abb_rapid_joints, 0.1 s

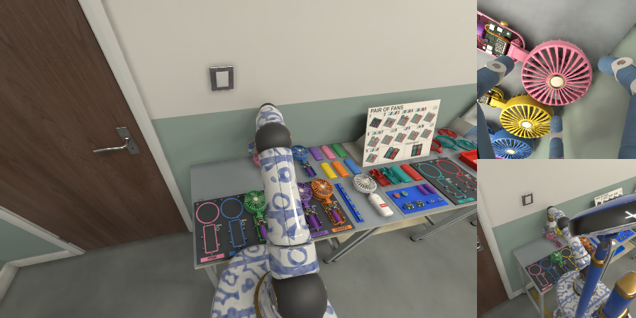R joints 3 56 -17 60 15 65 -20, 669 -127 60, 0 -2 -100, 100 1 0, 106, tips 0 -61 147, 53 30 147, -53 30 147. Torso joints 503. Base. Camera 41 134 730, 67 -14 -73, -20 -98 0
MoveAbsJ [3.2,56.4,-17.5,60.1,15.2,64.5,-19.8], vmax, fine, tool0;
g_MoveTo 106.1;
Set_thumb [0.0,-61.5,146.5];
Set_index [52.7,30.3,146.7];
Set_middle [-52.8,30.3,146.7];
Set_torso [503.3];
Set_base [0.0,0.0,0.0];

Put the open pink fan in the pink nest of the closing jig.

MoveAbsJ [3.3,57.6,-17.2,60.1,15.3,63.3,-19.9], vmax, fine, tool0;
g_MoveTo 106.3;
Set_thumb [0.0,-61.1,146.5];
Set_index [52.7,30.0,146.5];
Set_middle [-52.3,29.8,146.6];
